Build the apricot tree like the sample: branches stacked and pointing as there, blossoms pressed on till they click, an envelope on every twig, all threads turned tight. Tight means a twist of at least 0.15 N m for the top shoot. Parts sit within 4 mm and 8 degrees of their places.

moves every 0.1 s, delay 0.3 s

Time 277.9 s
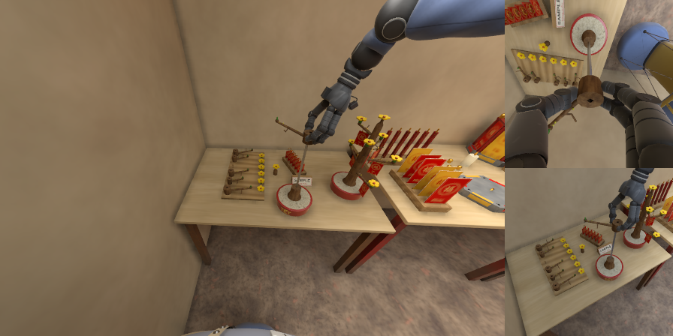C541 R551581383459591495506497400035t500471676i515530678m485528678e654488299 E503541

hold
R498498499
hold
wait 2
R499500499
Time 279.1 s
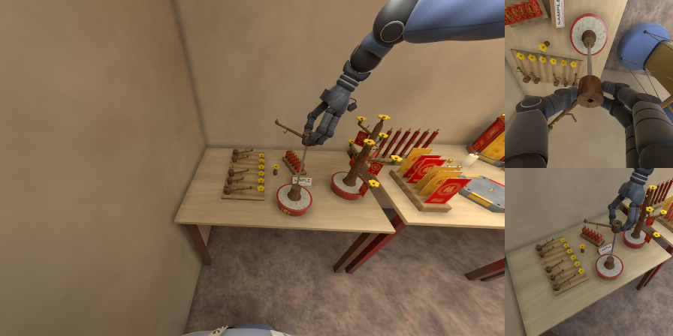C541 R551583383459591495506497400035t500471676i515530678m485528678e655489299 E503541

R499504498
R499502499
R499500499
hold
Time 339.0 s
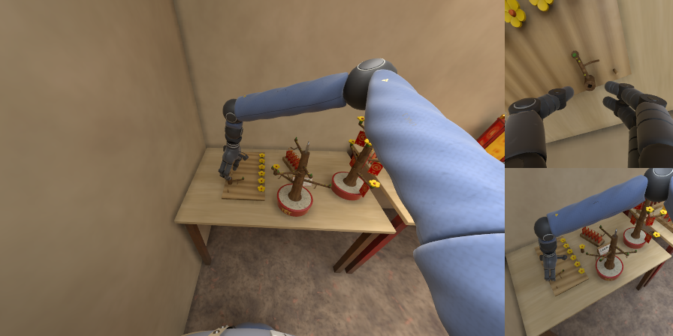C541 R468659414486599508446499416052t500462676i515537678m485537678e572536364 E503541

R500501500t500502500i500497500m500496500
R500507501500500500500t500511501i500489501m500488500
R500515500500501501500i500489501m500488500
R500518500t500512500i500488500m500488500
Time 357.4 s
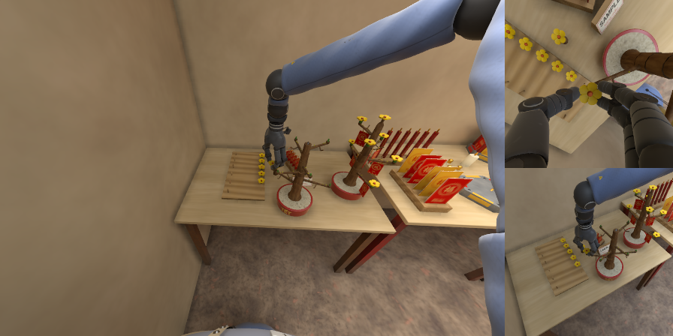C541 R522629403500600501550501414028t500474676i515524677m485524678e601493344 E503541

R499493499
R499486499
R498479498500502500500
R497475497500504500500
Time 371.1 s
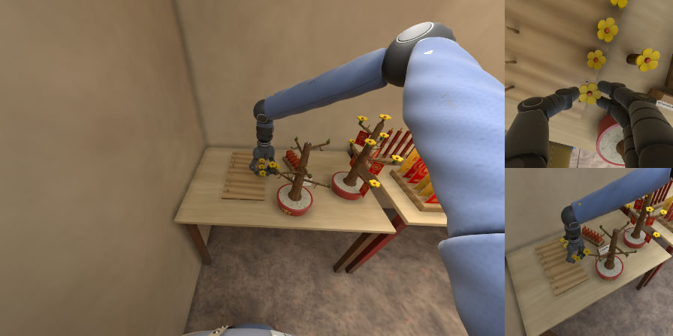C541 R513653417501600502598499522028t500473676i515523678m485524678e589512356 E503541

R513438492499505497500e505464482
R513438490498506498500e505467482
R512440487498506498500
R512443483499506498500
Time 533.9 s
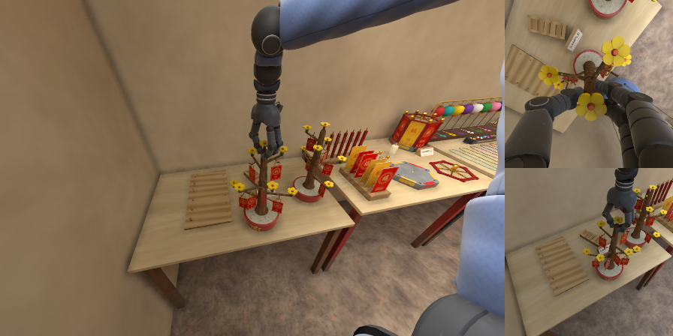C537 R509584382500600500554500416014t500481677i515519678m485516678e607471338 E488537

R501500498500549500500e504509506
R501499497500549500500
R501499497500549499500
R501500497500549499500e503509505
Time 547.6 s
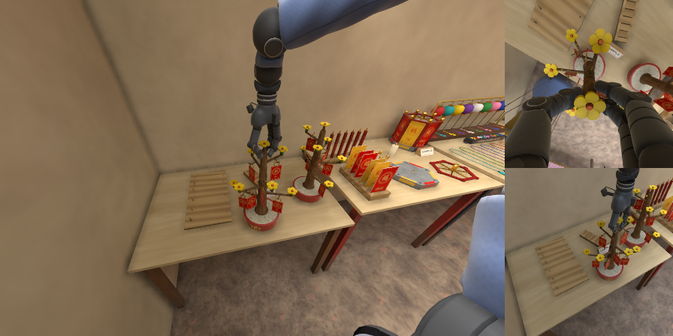C537 R509585381500600500587500550015t500479677i515517678m485516678e601462331 E488537

R500499500500549499500e505510508
R500499500500549499500
R499499499500549499500e504509507
R500499500500549500500
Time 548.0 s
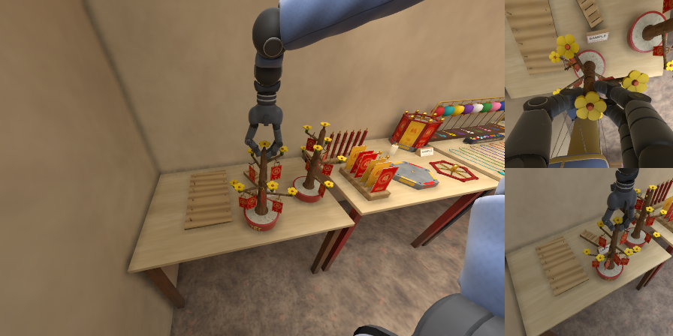C537 R509585381499600500598501480014t500480677i515517678m485515678e604466334 E488537

R500499499500549500500e505509506
R501499499500549500500
R501499499500549499500
R501499499500549499500e504509506
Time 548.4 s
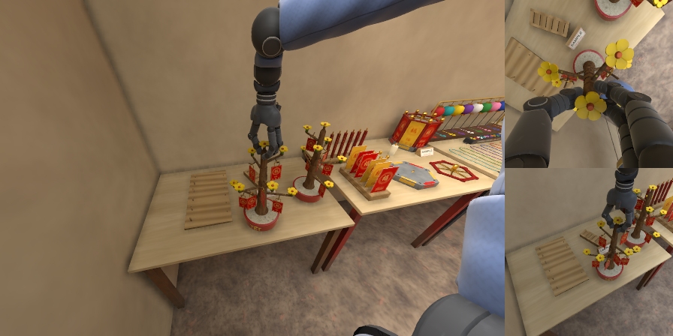C537 R509585382500600500561500421014t500480677i515517678m485515678e605469337 E488537

R500499499500548500500
R501499498500549500500e505509505
R501499498500549500500
R501499498500549499500
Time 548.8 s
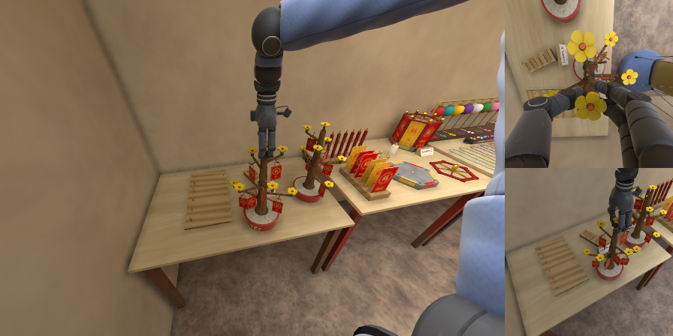C537 R509585382500600500494500400014t500480676i515518678m485515678e607473339 E488537

R501499497500549499500e503508505
R500499497500549500500
R500499497500548500500e504508505
R500499497500549500500
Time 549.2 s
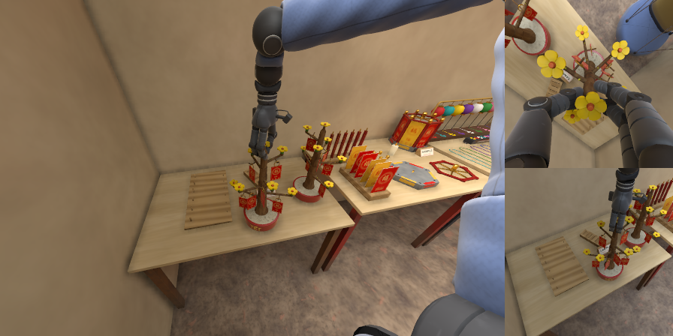C537 R509585382500600500429500429014t500480676i515518678m485515678e609476341 E488537

R500499497500549500500e503508505
R499499497500549500500
R499499497500549500500e502508504
R499499497500548500500
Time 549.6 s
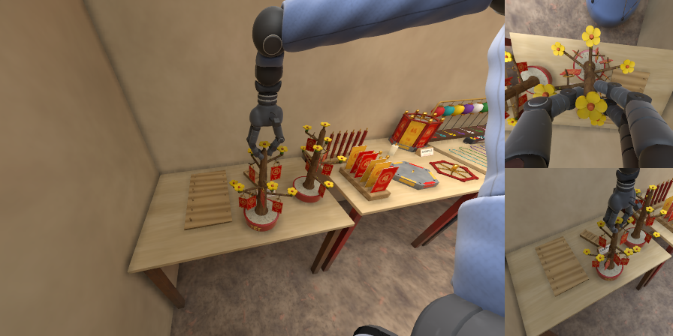C537 R510585382500600501400500494014t500480676i515518678m485516678e610479343 E488537

R499499497500539500500
R499499498499522500500
hold
Rt500508497m500495498
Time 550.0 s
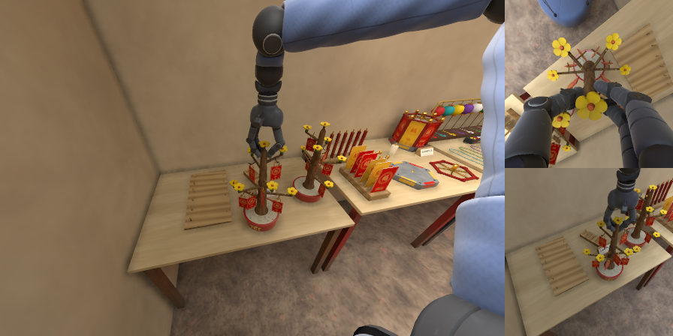C537 R510585381500600501420499559014t500481676i515518678m485516678e611482344 E488537

Rt500507498i500493498m500496499
Rt500504499i500496499m500498500e500497498
R499498498t500501500i500499500m500499500e499492495
R499497498t500499500i500501500m500501500e499493496
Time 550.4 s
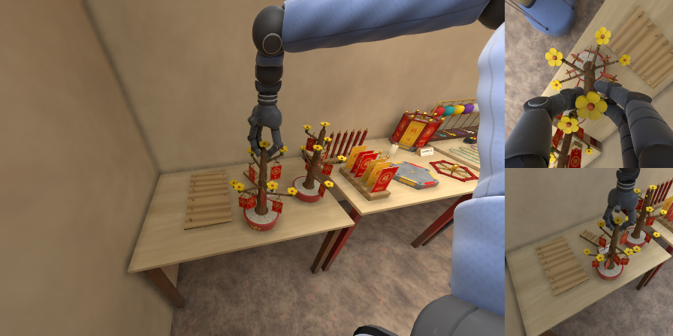C537 R510585381500600500427500568014t500481676i515518678m485516678e611483345 E488537

Rt500498500i500502500m500502500e500498498
R499498499501491500500t500496499i500503499m500504499e499494495
R499498499501474500500t500493499i500507499m500509499e497490493
R499498499500460500500t500494500m500510500
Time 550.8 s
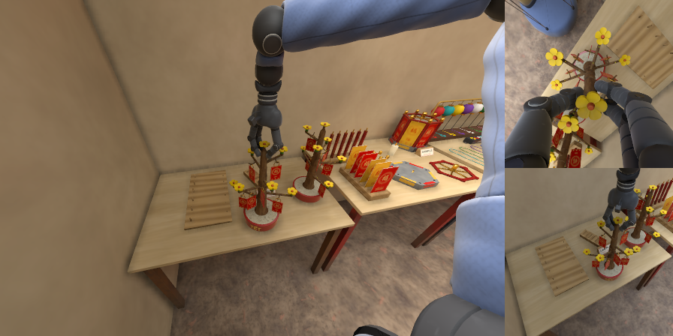C537 R510585381500600500427500568016t500479677i515519679m485517679e610480343 E488537

R499499500500453500500m500506500e498494497
R500499501500451500500
R499498499500450500500e497493495
R499499499500449500500
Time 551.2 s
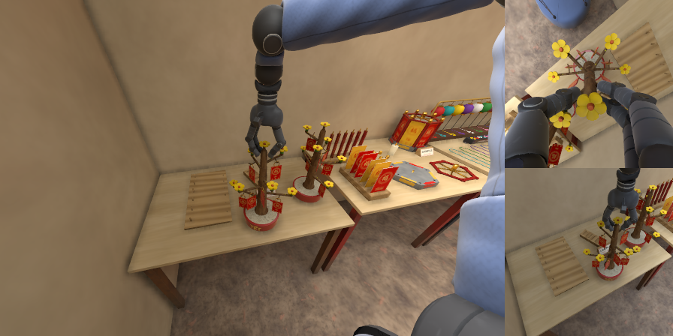C537 R510585381500600500405500532031t500473676i515526678m485526678e609475340 E488537

R499498499500451500500e497493496
R499499499501453500500e499499500
R498499499501454500500
R499500499500453500500
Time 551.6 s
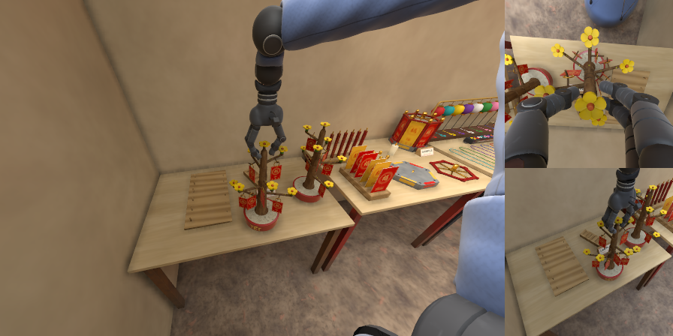C537 R510585382500600500405500469032t500472677i515527678m485527678e607473339 E488537

R498499499500454500500
R498505499500470500500e497499501
R499512499
R499516499
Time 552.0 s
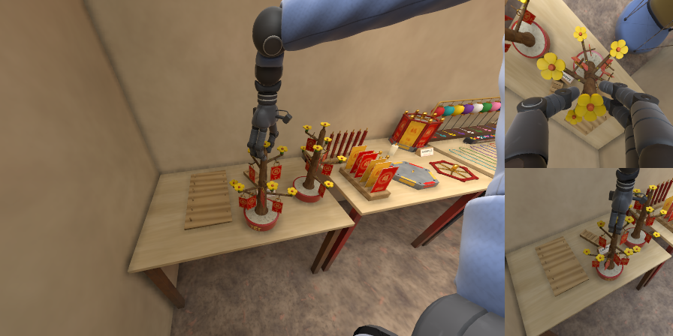C537 R509585382500600500454500411032t500472677i515527678m485527678e607471338 E488537

R500515499
R500510499
R499505498
hold
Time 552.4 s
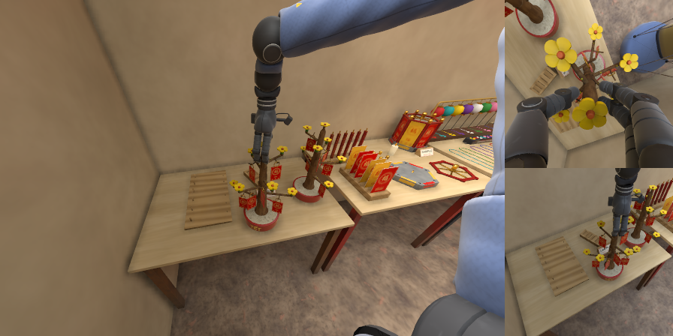C537 R509591382500600500471500404032t500472677i515527678m485527678e606473340 E488537

hold
R499499499
hold
Rt500504500i500496500m500497500
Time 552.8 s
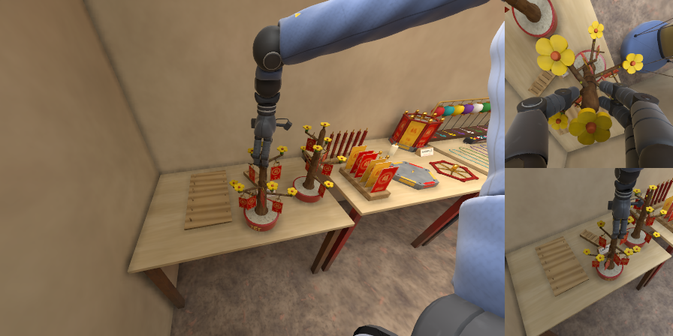C537 R509593382500600500471500404032t500472677i515527678m485527678e606474341 E488537

Rt500505500i500495500m500496500
R499499499t500505500i500495500m500496500
Rt500505500i500495500m500496500
Rt500505500i500495500m500496500
R499499498t500502500i500495500m500496500
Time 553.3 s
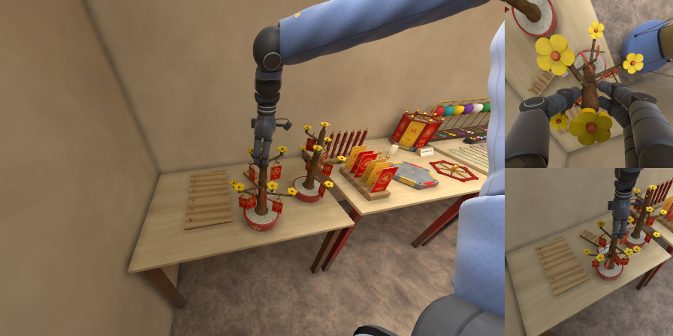C537 R509593382500600500471500404024t500476677i515523678m485523678e606475341 E488537

R499499498501499500500t500499500i500499500m500496501
R499499498501493500500m500496501
R499499499500488499500t500504499i500497499m500499500
R499499499500485499500t500510497i500493498m500496498e497498499
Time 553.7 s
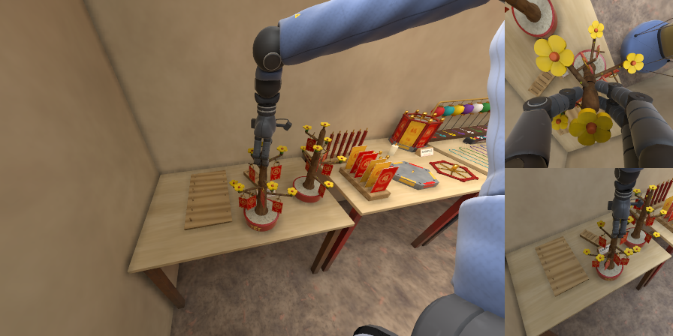C537 R509593382500600501471500404019t500478677i515519678m485519678e606474341 E488537

R499499499500486500500t500511496
R499499498500491500500t500511496i500492497m500494497
Rt500512496i500492497m500494497
Rt500513495i500491497m500493497
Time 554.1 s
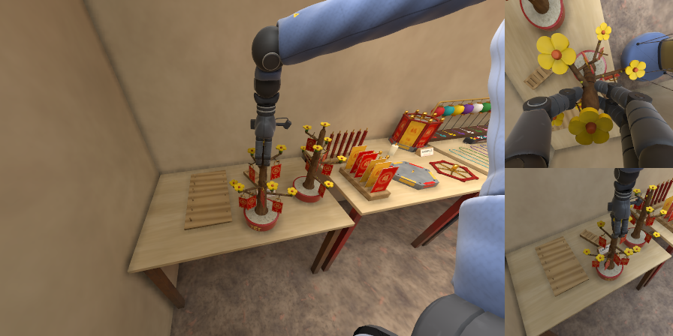C537 R509593382500600501490501400016t500479677i515518678m485518678e605473340 E488537

Rt500514495i500490497m500492497
Rt500511496i500492498m500493498
R500498498t500504499i500497499m500498499
R500496499t500499500i500501500m500501500
R500490499t500498500i500502500m500502500
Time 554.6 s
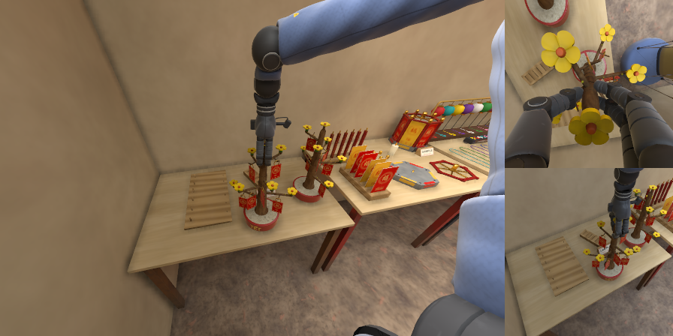C537 R509593382500600501493501400015t500480677i515517678m485518678e605473340 E488537

R499484498t500497500i500503500m500503500
R499480498t500496500i500504500m500504500e501492493
R499482499e501492493
R499487499i500503500
R499493499500497500500
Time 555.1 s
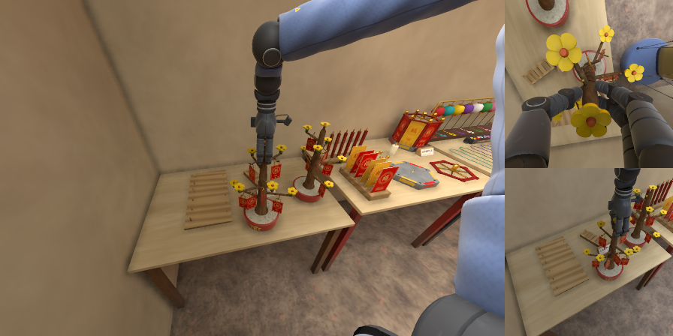C537 R509589382500600501493501400022t500476677i515520678m485521678e605471338 E488537

R499497499500482500500m500501500
R499498499500466500500i500501500e498495497
R499498498500458500500
R498498498500456500500e501502502
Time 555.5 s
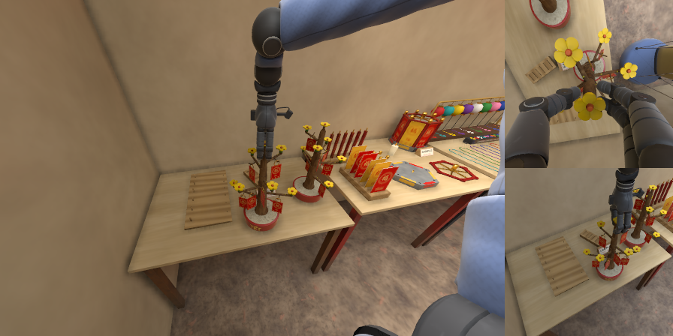C537 R509585382500600501498501400027t500474677i515524678m485524678e605469336 E488537

R499499498500456500500e504509506
R499499499500459500500
R499499498500474500500
hold
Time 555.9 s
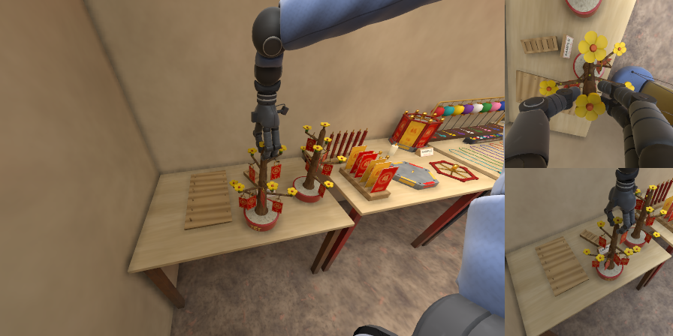C537 R509585382500600500556500417028t500474677i515524678m485524678e605468336 E488537

R499499498
hold
hold
hold
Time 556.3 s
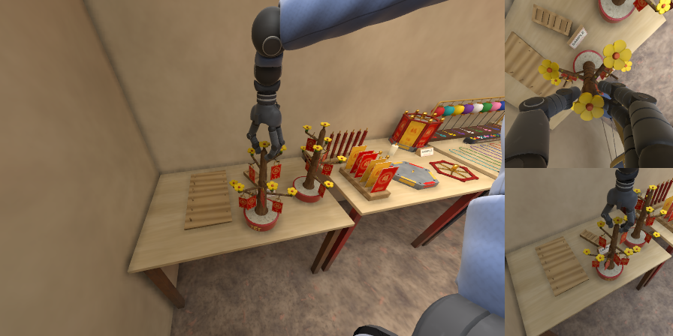C537 R509585382500600500578500438028t500474677i515524678m485524678e605468336 E488537

Rt500506500i500494500m500495500
R499499499
Rt500506500i500494500m500495500
R499500499501503500500t500501499i500494499m500495500
R500500498500519500500i500494500m500495500
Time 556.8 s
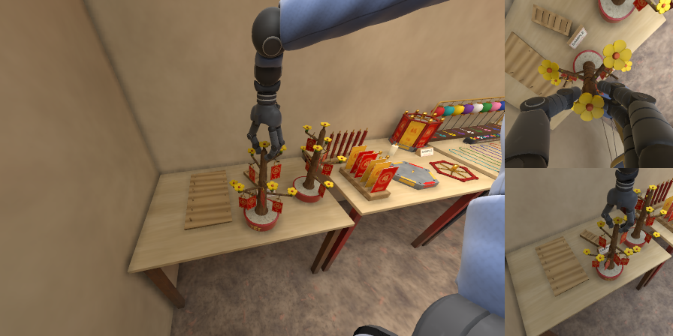C537 R509585382500600500578500438021t500478677i515520678m485521678e605468336 E488537

R500499499500537500500t500502499i500499500m500499500
R500499500500545500500t500510497i500497498m500497498e503509506
R499499499500547500500t500517494i500492496m500492496
R499499498500548500500t500519493i500488495m500486495e503509506
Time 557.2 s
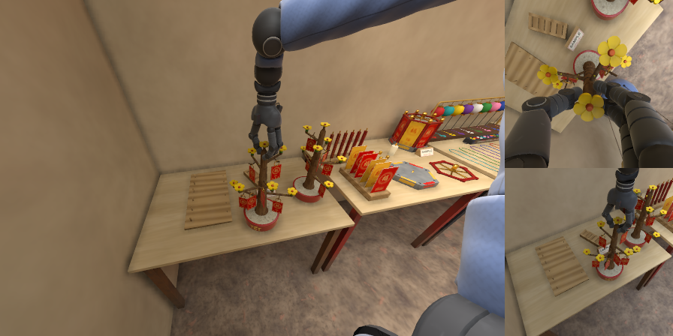C537 R509585382500600500558500419017t500478677i515516679m485517678e606471338 E488537

R500499498500546500500m500487495
R500499498500539499500
R499499498500532500500e502506504
R499499498500528500500m500487495
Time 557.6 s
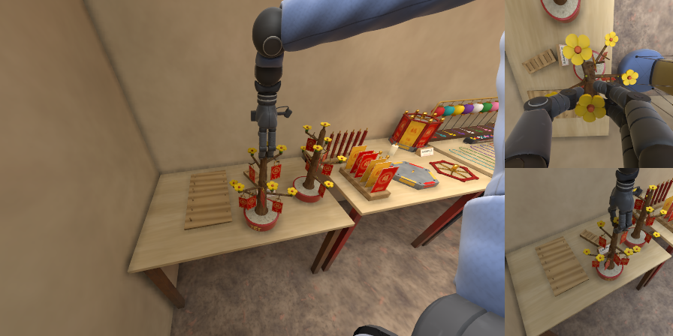C537 R509585382500600501494501400013t500481676i515516678m485518678e608474339 E488537

R499499498500527500500t500515494i500489496m500488496
R499499499500526500500t500517493i500488495m500487495
R499499499500526500500e502506503
R499499499500527500500
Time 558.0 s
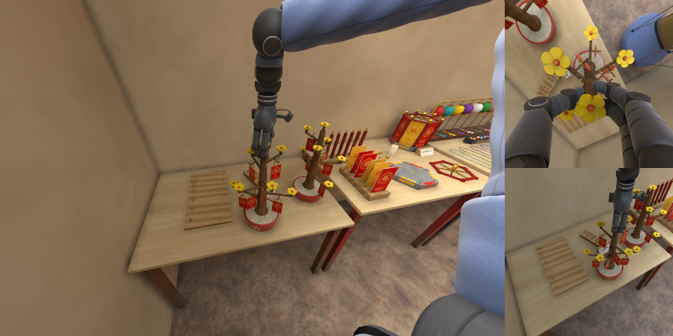C537 R509585382500600501452500412013t500481676i515516678m485518678e608476341 E488537

R499499499500526500500
R499499499500526500500e502505503
R499499499500526500500e499495497
R499499499500527500500e497490493
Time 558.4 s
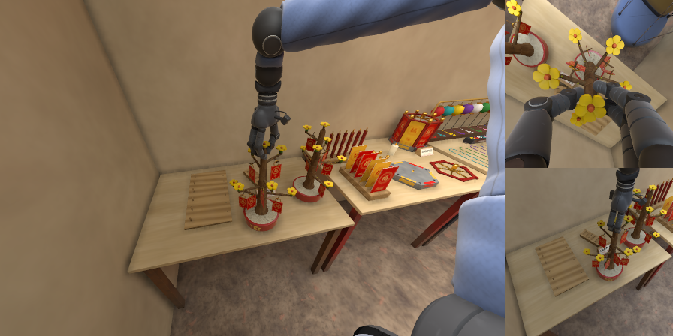C537 R510585382500600500422500437013t500481676i515516677m485518678e609478342 E488537

R499499499500527500500
R499499499500527500500e502502501
R499500500500527500500
R499500499501527500500
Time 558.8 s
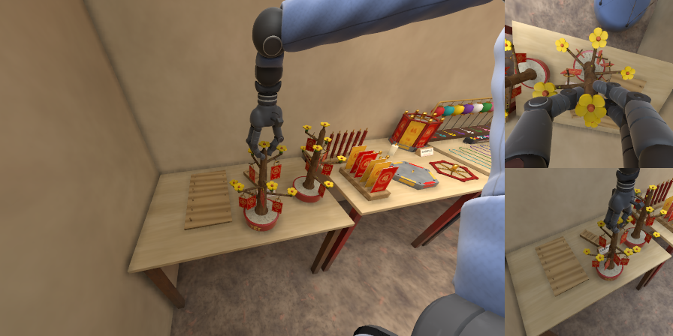C537 R510585382500600500404500472013t500481676i515516677m485518678e608475340 E488537

R499499499501526500500
R499499500500519500500e502504502
R499500500500513500500
R499499500500510500500
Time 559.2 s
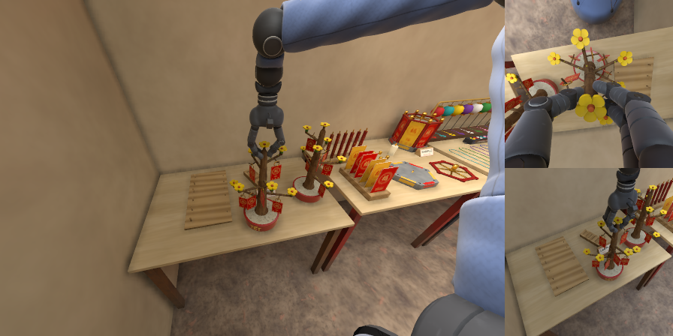C537 R510585382500600501400500510013t500481676i515516677m485518678e609477341 E488537

R499499500500509500500
R499500500500509500500
R499500500501509500500
R499499500501509500500
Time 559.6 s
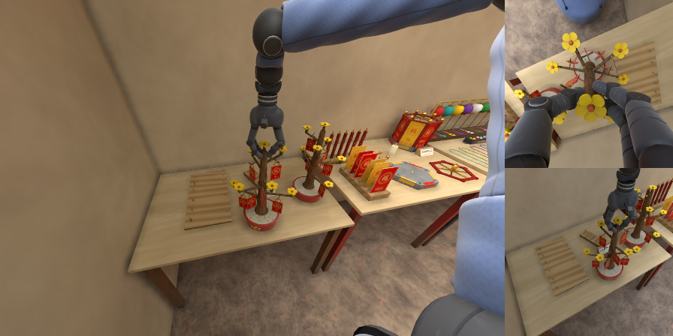C537 R510585382500600500403500526013t500481676i515516677m485517678e609477342 E488537

R500500500500509500500
R500500500500509500500e501501500
R499499500500509500500
R499500500500509500500e499498499
